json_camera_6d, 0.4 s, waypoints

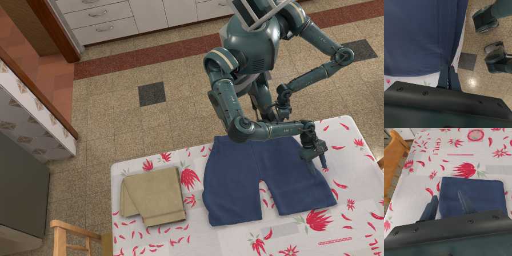R 553 178 1289, 40 87 30, -87 46 -16, 49. L 467 -20 1565, 10 75 65, 1 -66 76, 3. Base. Camera 1404, -11 -51 -85
{"right": {"position": [0.553, 0.178, 1.289], "rotation": [0.279, 0.196, -0.940, -0.872, 0.461, -0.163], "gripper": 0.049}, "left": {"position": [0.467, -0.020, 1.565], "rotation": [-0.995, 0.072, 0.073, 0.008, -0.655, 0.755], "gripper": 0.003}, "base": [0.000, 0.000, 0.000]}

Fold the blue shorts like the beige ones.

{"right": {"position": [0.555, 0.191, 1.310], "rotation": [0.279, 0.197, -0.940, -0.872, 0.462, -0.161], "gripper": 0.049}, "left": {"position": [0.468, -0.020, 1.565], "rotation": [-0.995, 0.072, 0.073, 0.008, -0.656, 0.755], "gripper": 0.006}, "base": [0.000, 0.000, 0.000]}
